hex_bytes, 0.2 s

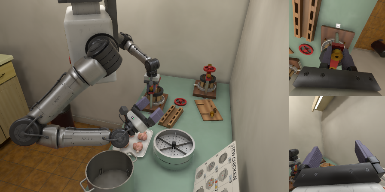R 31 500 698, 73 -49 48, 51 -9 -86, 94. L 49 747 1254, 0 100 0, -96 0 26, 29. Base. Camera 1757, 0 54 84, 100 0 0

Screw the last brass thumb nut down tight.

8008008008008008000008008008008007FFAEEFFF800800800
